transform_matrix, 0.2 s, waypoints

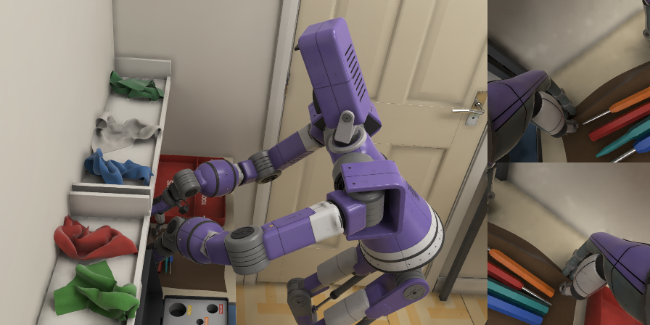R 628 -81 15, 1 0 -100, 100 1 1, 12, tips 15 33 125, 21 60 126, 4 61 125, -12 59 121. L 628 101 15, 1 0 -100, -100 -1 -1, 9, tips 15 -33 124, 21 -57 126, 4 -58 125, -12 -59 122. Base. Camera 472 1266 1305, -7 -80 -59, -100 1 9
right matrix: -0.008 1.000 0.011 0.628 1.000 0.008 0.004 -0.081 0.004 0.011 -1.000 0.015; gripper: 0.012; thumb: 0.015 0.033 0.125; index: 0.021 0.060 0.126; middle: 0.004 0.061 0.125; ring: -0.012 0.059 0.121
left matrix: 0.010 -1.000 0.014 0.628 -1.000 -0.010 -0.002 0.101 0.002 -0.014 -1.000 0.015; gripper: 0.009; thumb: 0.015 -0.033 0.124; index: 0.021 -0.057 0.126; middle: 0.004 -0.058 0.125; ring: -0.012 -0.059 0.122
base: 0.000 0.000 0.000

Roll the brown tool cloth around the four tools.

right matrix: -0.006 1.000 0.006 0.625 1.000 0.006 0.002 -0.081 0.002 0.006 -1.000 0.011; gripper: 0.004; thumb: 0.014 0.038 0.124; index: 0.021 0.054 0.126; middle: 0.004 0.057 0.125; ring: -0.012 0.054 0.121
left matrix: 0.010 -1.000 0.006 0.625 -1.000 -0.010 0.001 0.101 -0.001 -0.006 -1.000 0.011; gripper: 0.001; thumb: 0.015 -0.037 0.124; index: 0.021 -0.051 0.126; middle: 0.004 -0.053 0.125; ring: -0.012 -0.054 0.122
